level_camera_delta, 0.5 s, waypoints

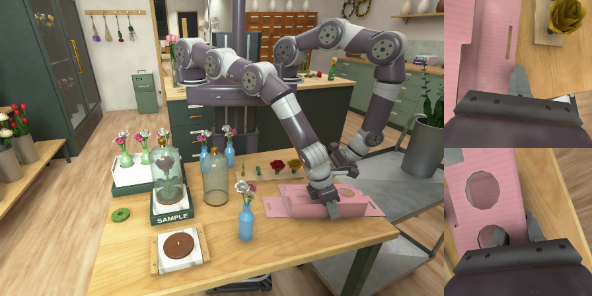R 342 516 550, 42 91 0, 0 0 -100, 36. L 388 517 720, -51 86 7, 4 -6 100, 0. Base. Camera 535, -1 46 89, 100 2 0

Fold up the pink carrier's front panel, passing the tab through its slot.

R500508502500500499495 L500480485499500500501 B500500500
